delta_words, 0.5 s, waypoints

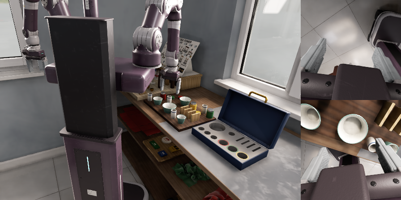R 132 481 1179, -1 100 -1, 88 0 -48, 94. L -663 388 1208, 0 100 0, 97 0 -22, 94. Base. Camera 645, 1 42 91, 100 -3 0

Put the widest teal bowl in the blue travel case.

R right 7 down 101 near 2 tipaway 0 L right 0 tipaway 0 B500500500
